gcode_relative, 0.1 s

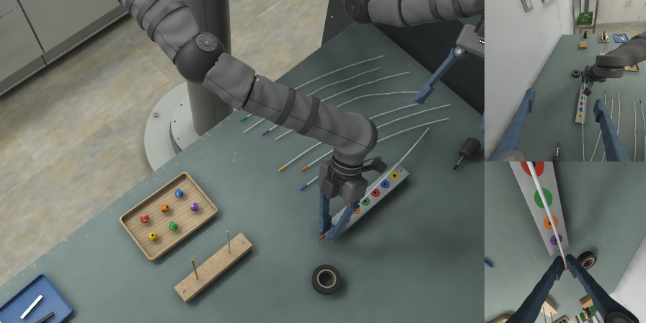R 733 -53 42, 37 -34 -86, 93 19 32, 4. L 702 211 289, 43 -68 -60, -90 -35 -26, 124. Camera 1053 -427 1332, -39 20 -90, 47 88 -1

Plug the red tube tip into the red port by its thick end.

T1 G91 G1 X-0.7 Y4.5 Z6.5 A2.0 B1.0 C-0.6 S0.0
